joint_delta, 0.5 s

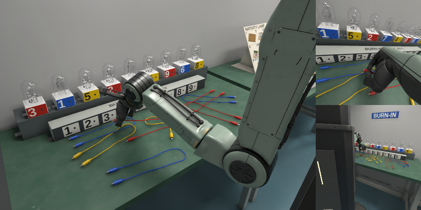R joints 15 -4 115 -18 -73 58, 549 -161 62, 31 14 -94, 40 -92 0, 0, tips 22 44 128, 25 67 131, 8 54 76, -14 51 68. Torso joints 680. Base. Camera 136 427 554, 34 -79 -51, -92 -39 0

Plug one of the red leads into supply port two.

R349611376284269892500t503519489i504481488m500501500r500500500 B500500500
